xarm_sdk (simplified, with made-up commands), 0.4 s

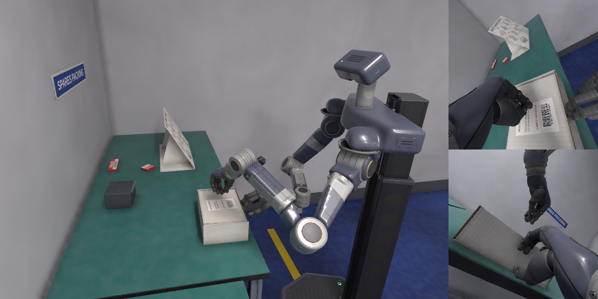R 434 113 867, 76 21 -62, 59 17 79, 30, tips 15 25 124, 24 70 125, 7 70 125, -10 40 66, -21 39 60. L 523 147 966, 8 -11 -99, -61 78 -14, 0, tips 14 -51 120, 26 -50 126, 2 -47 125, -13 -51 121, -28 -53 109. Base. Camera 370 1151 1552, 14 -92 -38, -99 -16 1
right.set_servo_cartesian([433.8, 113.1, 866.7, 128.0, 0.0, 105.7])
right.set_gripper_position(265)
right.move_thumb(15.2, 24.7, 124.1)
right.move_index(24.0, 69.6, 125.4)
right.move_middle(6.7, 69.6, 125.1)
right.move_ring(-9.7, 39.9, 66.2)
right.move_little(-21.4, 38.8, 59.8)
left.set_servo_cartesian([522.7, 146.8, 965.8, -171.9, -0.2, -142.2])
left.set_gripper_position(0)
left.move_thumb(13.8, -50.7, 119.8)
left.move_index(25.7, -50.0, 125.7)
left.move_middle(2.4, -47.4, 124.8)
left.move_ring(-12.9, -51.1, 121.2)
left.move_little(-27.8, -53.0, 109.3)
base.move(0.0, 0.0, 0.0)

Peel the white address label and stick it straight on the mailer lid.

right.set_servo_cartesian([422.0, 110.8, 870.0, 128.0, 0.0, 105.7])
right.set_gripper_position(266)
right.move_thumb(15.2, 23.9, 124.5)
right.move_middle(7.0, 69.7, 125.2)
right.move_ring(-9.8, 40.0, 66.3)
right.move_little(-21.0, 39.2, 59.4)
left.set_servo_cartesian([524.6, 147.4, 958.6, -172.0, 0.0, -141.7])
left.move_thumb(7.8, -44.6, 120.8)
left.move_index(25.0, -49.3, 125.3)
left.move_middle(1.0, -51.4, 127.1)
base.move(-0.1, 0.0, 0.0)
